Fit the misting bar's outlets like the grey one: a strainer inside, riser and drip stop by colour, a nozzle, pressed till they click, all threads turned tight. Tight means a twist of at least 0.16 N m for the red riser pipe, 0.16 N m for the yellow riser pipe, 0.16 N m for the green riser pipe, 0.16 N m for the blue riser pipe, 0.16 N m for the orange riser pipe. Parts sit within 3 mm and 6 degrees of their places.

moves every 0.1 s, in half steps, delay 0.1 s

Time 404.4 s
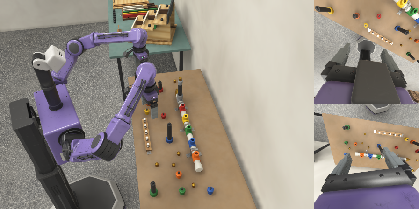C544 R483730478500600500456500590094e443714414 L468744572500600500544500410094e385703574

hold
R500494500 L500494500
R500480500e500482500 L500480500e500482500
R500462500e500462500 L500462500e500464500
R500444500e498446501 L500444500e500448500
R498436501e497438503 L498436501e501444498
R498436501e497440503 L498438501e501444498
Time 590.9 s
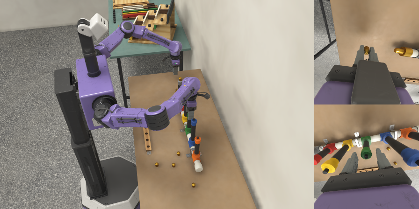C544 R534789527500600500513500401054e492720456 L519812656500600500513500401017e441728660

R501388487 L503364464e484442488
R500382469 L505376439e494442477
R501400434 L510396411e508446467
R501430401 L512418387e518450458
R500468374501500502500 L514434372e525456452
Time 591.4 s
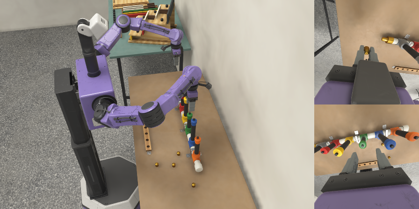C544 R534768521501600500513500401054e487712453 L520787646500600500513500401017e438716657

R501498363 L516446363e529460447
R502516359 L516452363e532464440
R502524359498500501486 L516456363e535468435
R500526359 L514456364e534470431
R500526357 L514454364e535472427
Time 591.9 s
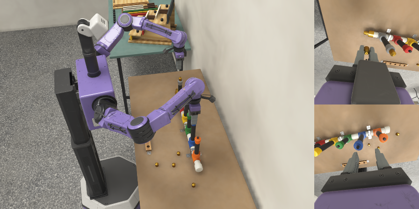C544 R535767494500600500513500401040e476717436 L523776618500600500513500401017e444708646

R500528357 L513454362e535476422
R500528357 L515456362e534480417
R500528359 L515462362e535486412
R500532359 L514474364e534494410
R500544366 L514510379e535508422
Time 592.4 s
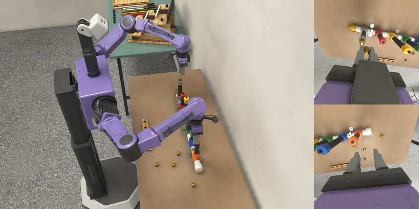C544 R535772465500600500513500401040e464728423 L526768591499600500514500401017e451703630

R500562376 L511546400e535520437
R500588399 L507570434e530528463
R501612425498500501500 L503576464e522526482
R500630454 L500564485e515522496
R500638477 L499548496e511516501
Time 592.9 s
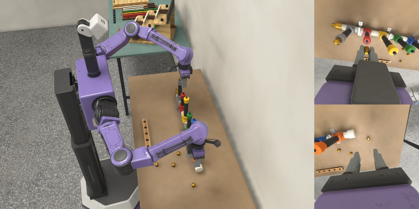C544 R535788444500600500514500401040e457743418 L528777574499600500513500401017e458706618

R498638492 L500532500
R498636499 L501520502
R498620501
R500602500
R500574500
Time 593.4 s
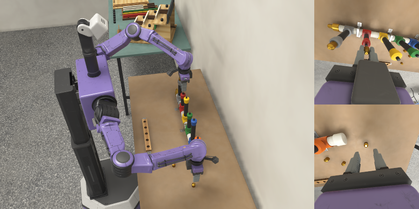C544 R535814442499600500514500401040e456747417 L528783574500600500513500401017e459709618

R500550500
R500528500
hold
hold
hold
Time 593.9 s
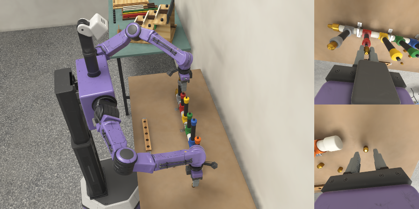C544 R535823442500600500513500401040e458744418 L528783574500600500513500401017e459709618

hold
L498510501
L496520501
L496528501
L498528501
L498526501
L500522500
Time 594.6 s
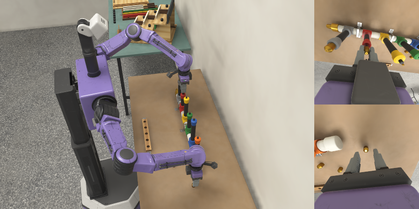C544 R535823442500600500513500401040e458744418 L527786574500600500513500401017e460710619

L500520500
L500520500
L500520500
hold
hold
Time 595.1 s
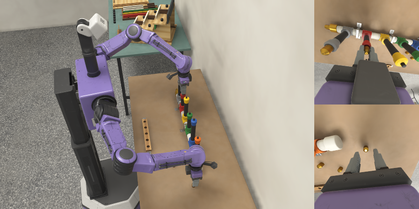C544 R535823442500600500513500401040e458744418 L527789574501600500514500401017e460711619

hold
R501516504e502502499 L498508501
R500530506e509496502 L498502501501500502511
R500548506e518494506 L498500501
R501554504
R498550501
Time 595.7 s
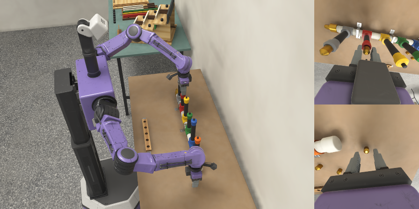C544 R535827443500600500513500401040e459743419 L527789574500600500513500401028e460711618

R498538501 L500494500
L500484500
R500510500500500500460 L502474501
R500504500 L501464502
L500464500
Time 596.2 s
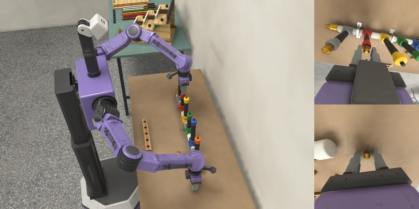C544 R534834443500600500513500401029e463742420 L527787574500600500513500401028e460710618

L500474500
hold
hold
hold
L500500500500500500471
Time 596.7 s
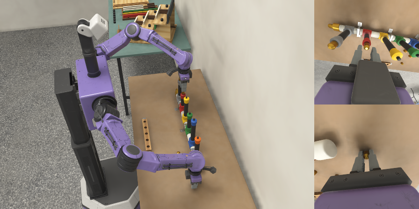C544 R534834443500600500513500401017e463742421 L528783574500600500514500401028e459708618

hold
hold
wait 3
L500502500
L500508500
L500518500e506510507
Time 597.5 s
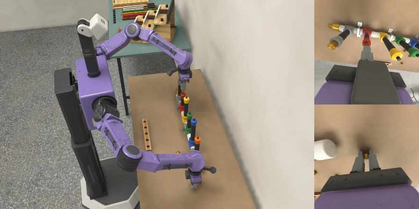C544 R534834443500600500513500401017e463742421 L528783574500600500514500401000e459708618

L500524500
L500526500
L498528501
L498536501
L501536502
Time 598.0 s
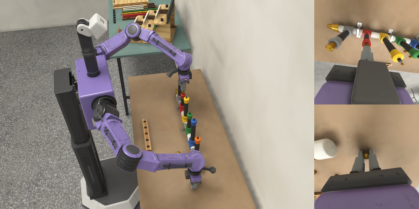C544 R534834443500600500513500401017e463741421 L528784574501600500514500401000e459709619

L501532502
L500518500
L500506500
L500496500
L500486500
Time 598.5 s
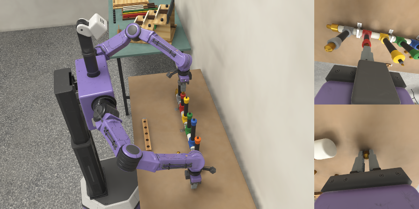C544 R534834443500600500513500401017e463741421 L528786574501600500514500401000e460710618

L500484500
hold
hold
hold
hold
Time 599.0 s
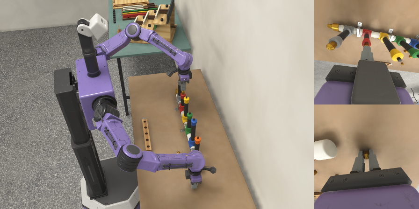C544 R534834443500600500513500401017e463741421 L527784574500600500514500401000e459709618

R500482500 L480498503500500500540
R500460500 L458494507500500500540
R500426500 L429488513500500500540e460460546
R499400502 L403484517500500500540e446452555
R500376506 L379482519500500500540e432446563
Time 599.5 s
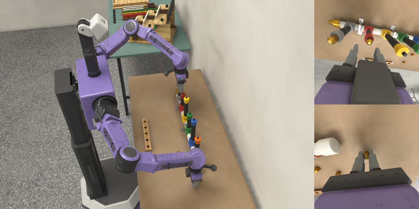C544 R535827442500600500514500401017e460742419 L521783575500600500514500401064e456705621

R499364513 L365480521500500500515e420442565
R503358526 L357480523e413446564
R505360544 L359482523e412454558
R510368568 L377496520e426468548
R515380587 L403514515e447482535
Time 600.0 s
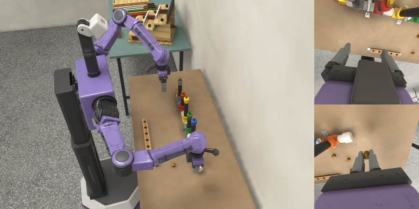C544 R535800447500600500513500401017e456745418 L494779579501600500514500401093e440694634

R516392601 L439526512e476494521
R521402610e552416542 L469532506e496502509
R519410613e552420548 L490524503
R519418611e551430553
R515436597
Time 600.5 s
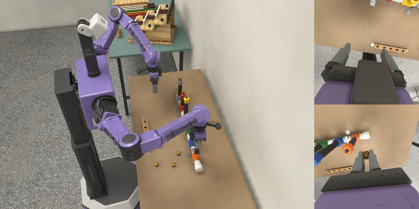C544 R539779468500600499513499401017e466728424 L484783581500600500514500401093e434692639

R511458580
R507488550502500499500
R505510526
R502520508
R500518500
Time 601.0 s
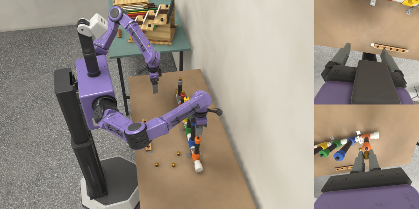C544 R541774480500600500514500401017e472720432 L484784581500600500514500401093e435693639

R500512500
R500506500
hold
hold
hold
R499510498
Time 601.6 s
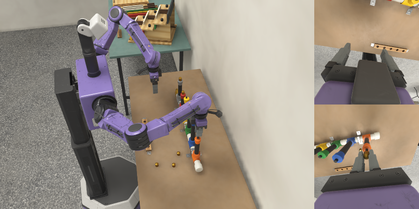C544 R541776480500600500514500401017e473721431 L484784581500600500514500401093e435693639

R499520498
R500528500
R500528500
R500526500
R498522501
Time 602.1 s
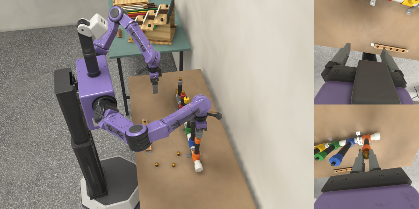C544 R541780480500600500514500401017e473722431 L484784581500600500514500401093e435693639

R498520501
R500522500
R500520500
hold
hold
R500508500
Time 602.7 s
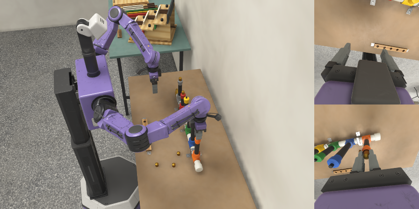C544 R541781480501600500513500401017e473723431 L484783581500600500514500401093e435693639

R500502500501500502511
R500500500
hold
hold
R498494501
R498484501
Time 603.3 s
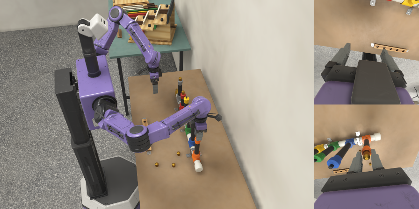C544 R541782480500600500513500401028e473723431 L484784581500600500514500401093e435693639

R500472500
R500464500 L500500500
R498464501
R498476501
R498486501
